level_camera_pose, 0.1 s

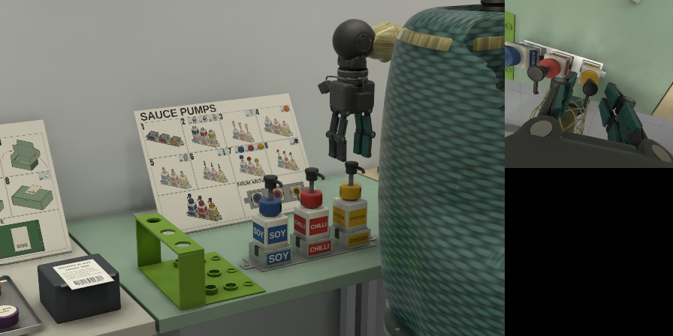R 203 445 1716, -1 100 1, 87 0 48, 51. Camera 660, 0 27 96, 100 1 0
R551611679499600501587500548051

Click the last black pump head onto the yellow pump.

R546603678500600501587500548067
